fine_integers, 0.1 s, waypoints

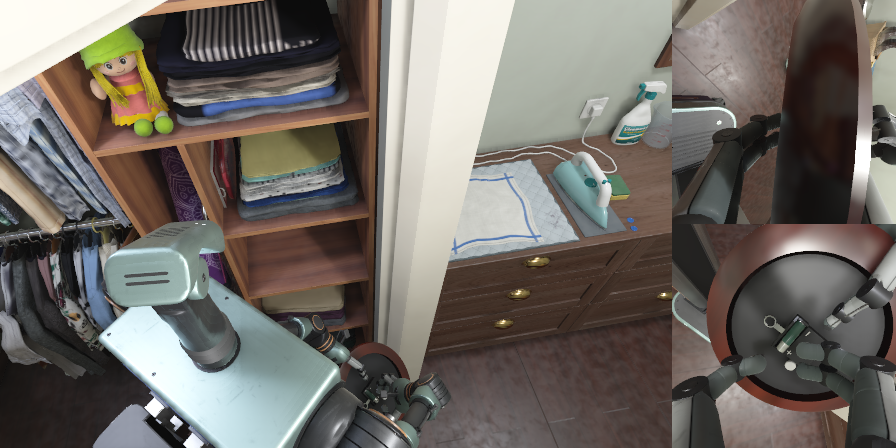R 337 -112 762, -16 53 -83, 76 60 24, 29, tips 0 -26 129, 12 20 131, -12 20 131. L 362 -17 743, 5 -72 -69, 13 -68 72, 9, tips 0 18 146, 12 -7 146, -12 -8 146. Camera -30 -309 2131, 47 40 -79, 59 -81 -6
33743,-11189,76176,-10848,-24607,-6202,2895,0,-2621,12945,1152,1983,13053,-1151,1985,13052,36159,-1740,74263,23296,1834,-31,890,0,1846,14599,1152,-716,14568,-1152,-792,14563

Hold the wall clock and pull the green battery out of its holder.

33711,-11150,76363,-11702,-24070,-6054,1710,0,-1893,12806,1152,1694,12954,-1152,1695,12954,36115,-1747,74648,23162,1833,-45,17,0,-1118,13160,1152,1937,13001,-1152,2472,12198
